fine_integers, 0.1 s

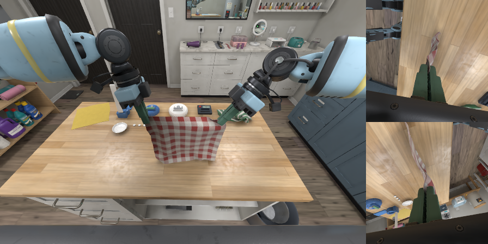R 457 -128 1095, -15 57 -81, -98 1 18, 2. L 454 121 1104, -17 -21 -96, 98 0 -18, 2. Base. Head 0 45. Camera 150 0 1395, 71 0 -71, 0 -100 0
45745,-12831,109458,-18659,19961,7812,205,45398,12129,110417,21697,22012,-4214,194,0,0,0,9,7847

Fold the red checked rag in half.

47634,-12828,108454,-18656,20098,8081,141,47309,12148,109439,21766,22145,-4524,22,5,-7,0,5,7848
